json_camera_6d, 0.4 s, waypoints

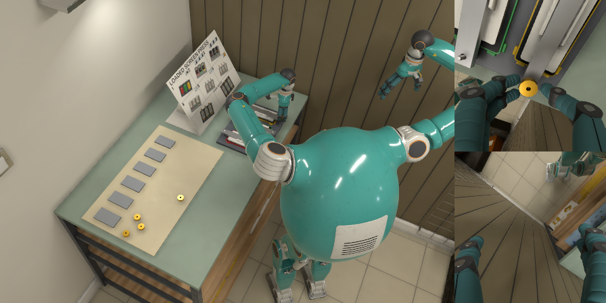R 662 -233 1595, 0 62 79, -97 18 -15, 126, tips 0 -75 146, 12 74 147, -12 74 147. L 250 -169 1916, 0 61 79, 9 -79 61, 27, tips 0 23 145, 12 -22 147, -12 -22 147. Base. Camera 2262, 0 -62 -79
{"right": {"position": [0.662, -0.233, 1.595], "rotation": [0.235, 0.765, -0.599, -0.972, 0.183, -0.147], "gripper": 0.126, "thumb": [0.000, -0.075, 0.146], "index": [0.012, 0.074, 0.147], "middle": [-0.012, 0.074, 0.147]}, "left": {"position": [0.250, -0.169, 1.916], "rotation": [-0.996, -0.074, 0.054, 0.092, -0.786, 0.612], "gripper": 0.027, "thumb": [0.000, 0.023, 0.145], "index": [0.012, -0.022, 0.147], "middle": [-0.012, -0.022, 0.147]}, "base": [0.000, 0.000, 0.000]}

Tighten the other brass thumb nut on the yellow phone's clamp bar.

{"right": {"position": [0.662, -0.233, 1.594], "rotation": [0.235, 0.765, -0.599, -0.972, 0.183, -0.147], "gripper": 0.126, "thumb": [0.000, -0.075, 0.146], "index": [0.012, 0.074, 0.147], "middle": [-0.012, 0.074, 0.147]}, "left": {"position": [0.248, -0.169, 1.915], "rotation": [-0.670, 0.583, -0.460, -0.743, -0.531, 0.408], "gripper": 0.027, "thumb": [0.000, 0.022, 0.145], "index": [0.012, -0.022, 0.147], "middle": [-0.012, -0.022, 0.147]}, "base": [0.000, 0.000, 0.000]}
